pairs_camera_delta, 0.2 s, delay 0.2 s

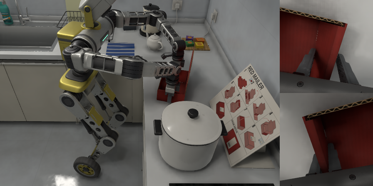R 166 37 1328, -2 77 64, 25 -61 75, 9. L 218 -110 1486, -3 77 64, 25 -61 75, 45. Base. Camera 896, 2 -77 -64

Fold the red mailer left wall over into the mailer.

R: position x=+0 y=+1 z=+2 rotation rx=+0.0 ry=+0.2 rz=+0.2 grip=-2 | L: position x=+6 y=-1 z=+3 rotation rx=+0.2 ry=+0.0 rz=+0.1 grip=-45 | base forward=+0 left=+0 turn_left=+0.0
